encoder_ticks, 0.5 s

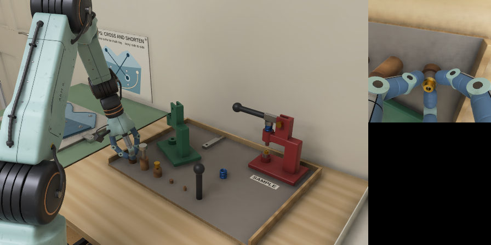R joints -30 24 111 -32 40 -5, 404 174 41, 13 -22 -97, 52 85 -12, 17, tips 0 -17 146, 14 8 147, -13 9 146. Torso joints 207. Base. Camera -285 -564 653, 71 54 -45, 59 -81 -3
1708,2324,3313,1688,2502,1995,17,0,-17,146,14,8,147,-13,9,146,207,0,0,2048

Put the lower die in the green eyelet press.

1708,2304,3311,1701,2521,1977,2,0,-6,140,-2,-1,137,1,-1,137,207,0,0,2048
